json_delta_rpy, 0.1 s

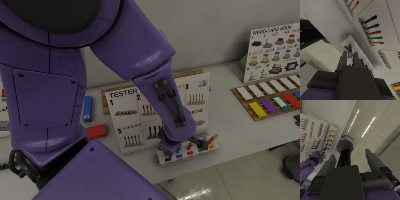R 380 -188 416, 0 0 -100, 0 -100 0, 94. L 289 86 129, 0 0 -100, 100 6 0, 21. Base. Head 36 54. Camera 109 43 671, 48 35 -81, 59 -81 0

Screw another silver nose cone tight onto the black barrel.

{"left": {"rotation": {"roll": 0.0, "pitch": 0.0, "yaw": -11.6}, "grip": 0.00}}
